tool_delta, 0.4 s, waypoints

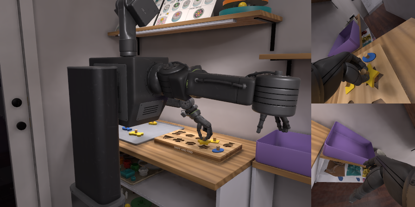R 427 263 882, 0 100 1, 97 0 24, 81, tips 13 -10 103, 18 89 104, 3 90 105, -11 90 102, -24 88 86. L 244 398 1199, 0 100 0, -90 0 43, 9, tips 13 -29 104, 20 -50 105, 5 -51 104, -8 -35 47, -18 -35 43. Base. Camera 480, 0 18 98, 100 1 0

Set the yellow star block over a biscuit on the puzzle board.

R500500500 L500499515500500500491t501490497i499506498m500505498r500500500l501501501 B499500500
